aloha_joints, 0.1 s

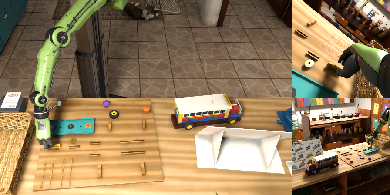R joints -58 61 36 18 123, -35 -760 71, -1 8 -100, 33 -94 -7, 21, tips 15 29 124, 23 65 125, 6 65 126, -10 40 67. Torso joints 878. Base. Camera 525 -1419 1172, -12 69 -72, 98 21 4
[-1.016, 1.062, 0.634, 0.317, 2.152, 0.22, 0.015, 0.029, 0.124, 0.023, 0.065, 0.125, 0.006, 0.065, 0.126, -0.010, 0.040, 0.067, 0.878, 0.000, 0.000, 0.000]

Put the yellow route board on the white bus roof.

[-0.908, 1.007, 0.597, 0.252, 2.058, 0.22, 0.015, 0.029, 0.124, 0.023, 0.065, 0.125, 0.006, 0.066, 0.125, -0.010, 0.040, 0.066, 0.878, 0.000, 0.000, 0.000]
